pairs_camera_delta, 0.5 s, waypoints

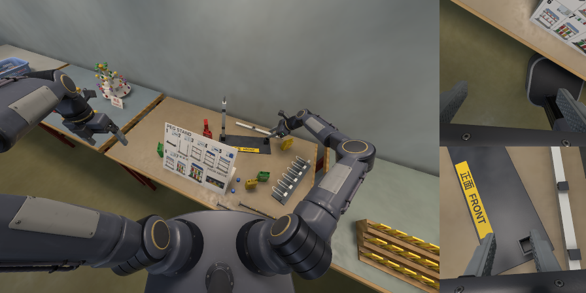R 315 -80 916, -51 29 81, 41 -74 53, 41. L -410 -17 539, 0 58 81, 100 0 0, 110. Base. Head 0 54. Camera 831, 0 -58 -81

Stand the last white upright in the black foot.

R: position x=+0 y=-1 z=+3 rotation rx=-0.2 ry=+0.0 rz=+0.0 | L: position x=+0 y=-2 z=+3 rotation rx=-0.2 ry=+0.0 rz=+0.0 | base forward=+106 left=+7 turn_left=-0.4 | head pan=+0.1 tilt=+0.0
